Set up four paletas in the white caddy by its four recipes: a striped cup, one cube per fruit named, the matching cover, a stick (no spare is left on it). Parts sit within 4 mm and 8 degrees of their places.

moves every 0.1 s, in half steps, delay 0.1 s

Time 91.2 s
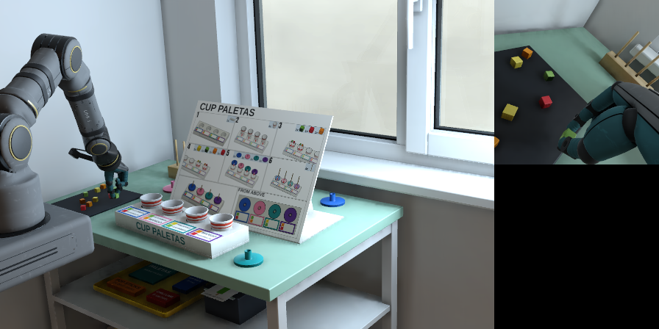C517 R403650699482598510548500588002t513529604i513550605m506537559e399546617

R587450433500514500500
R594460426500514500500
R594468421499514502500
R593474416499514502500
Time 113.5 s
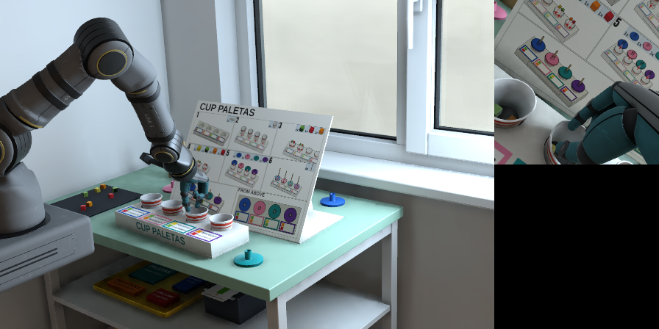C517 R460641643485598514568500574009t512524605i513554606m505537562e434537566

R481446519500486496500
R455438543499478495500i500502500
R430452565499472495500
R413476583499468495500
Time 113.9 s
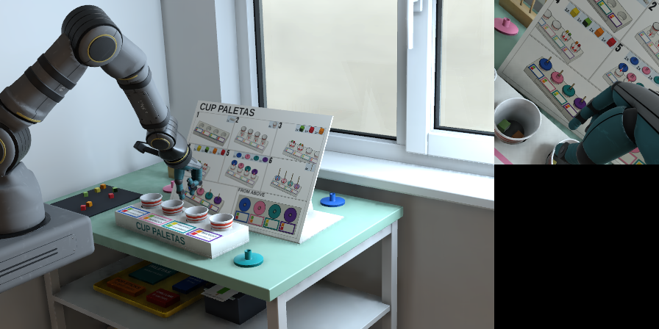C517 R455633647486598513561499579011t512522605i513556606m505537563e429532568

R407494589497466493500
R404504589497464493500
R403508591500464493500
R404510589500466493500
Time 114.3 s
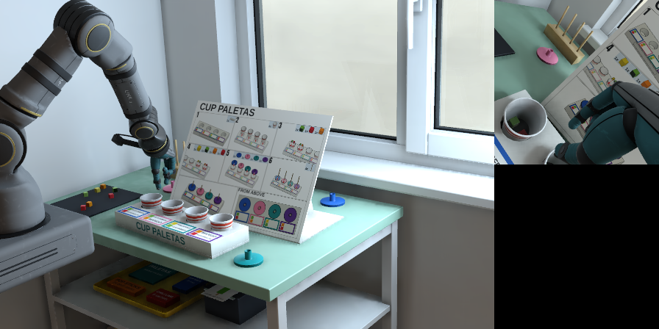C517 R439632663488599508542498590012t512522605i513556606m505537563e423529580

R404510589500466493500
R406510590500466493500
R406510590500466493500
R404512589499466495500
